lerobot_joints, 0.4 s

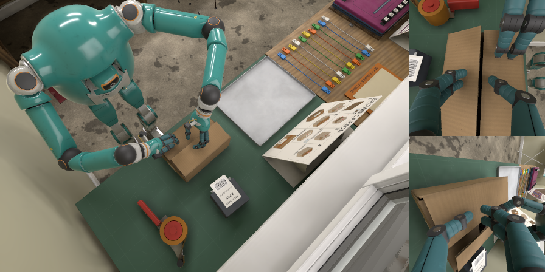R joints 67 25 -24 94 72 -83 -33, 520 55 133, 3 72 -69, 2 69 72, 12, tips 0 -15 146, 12 14 147, -12 14 147. L joints 91 65 -64 93 104 -63 45, 567 124 139, 11 -50 -86, -99 -5 -10, 41, tips 0 29 146, 12 -25 146, -12 -32 147. Torso joints 418. Base. Camera 896 -59 1096, -30 23 -93, 64 77 -2
{"right_j1.pos": 67.4, "right_j2.pos": 24.8, "right_j3.pos": -23.7, "right_j4.pos": 94.4, "right_j5.pos": 71.9, "right_j6.pos": -83.1, "right_j7.pos": -33.2, "right_grip.pos": 10, "right_thumb_x.pos": 0.0, "right_thumb_y.pos": -15.1, "right_thumb_z.pos": 145.6, "right_index_x.pos": 11.5, "right_index_y.pos": 14.1, "right_index_z.pos": 146.7, "right_middle_x.pos": -11.5, "right_middle_y.pos": 14.1, "right_middle_z.pos": 146.7, "left_j1.pos": 90.7, "left_j2.pos": 65.1, "left_j3.pos": -63.9, "left_j4.pos": 93.3, "left_j5.pos": 103.9, "left_j6.pos": -62.8, "left_j7.pos": 45.4, "left_grip.pos": 32, "left_thumb_x.pos": 0.0, "left_thumb_y.pos": 29.0, "left_thumb_z.pos": 145.7, "left_index_x.pos": 11.5, "left_index_y.pos": -25.4, "left_index_z.pos": 146.0, "left_middle_x.pos": -11.5, "left_middle_y.pos": -31.9, "left_middle_z.pos": 146.5, "t1.pos": 418.3, "forward.pos": 0.0, "left.pos": 0.0, "turn_left.pos": 0.0}

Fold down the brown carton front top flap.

{"right_j1.pos": 67.2, "right_j2.pos": 24.8, "right_j3.pos": -23.9, "right_j4.pos": 94.2, "right_j5.pos": 71.7, "right_j6.pos": -83.1, "right_j7.pos": -33.3, "right_grip.pos": 17, "right_thumb_x.pos": 0.0, "right_thumb_y.pos": -24.5, "right_thumb_z.pos": 148.4, "right_index_x.pos": 11.5, "right_index_y.pos": 14.2, "right_index_z.pos": 147.0, "right_middle_x.pos": -11.5, "right_middle_y.pos": 14.3, "right_middle_z.pos": 146.8, "left_j1.pos": 89.9, "left_j2.pos": 64.3, "left_j3.pos": -64.3, "left_j4.pos": 92.3, "left_j5.pos": 104.8, "left_j6.pos": -63.7, "left_j7.pos": 45.1, "left_grip.pos": 29, "left_thumb_x.pos": 0.0, "left_thumb_y.pos": 29.4, "left_thumb_z.pos": 145.9, "left_index_x.pos": 11.5, "left_index_y.pos": -27.9, "left_index_z.pos": 146.4, "left_middle_x.pos": -11.5, "left_middle_y.pos": -19.3, "left_middle_z.pos": 144.6, "t1.pos": 417.9, "forward.pos": 0.1, "left.pos": -0.1, "turn_left.pos": 0.0}
